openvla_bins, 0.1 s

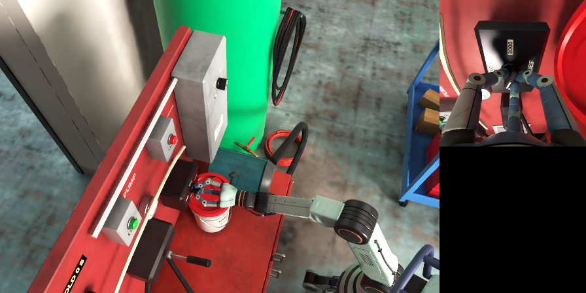R -82 163 1371, -97 -16 20, -5 88 48, 11, tips 0 -17 147, 7 8 144, -8 9 144. Camera 1604, -3 -54 -84

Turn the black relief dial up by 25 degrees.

128 128 128 128 128 128 47 128 123 127 133 131 128 123 130 128
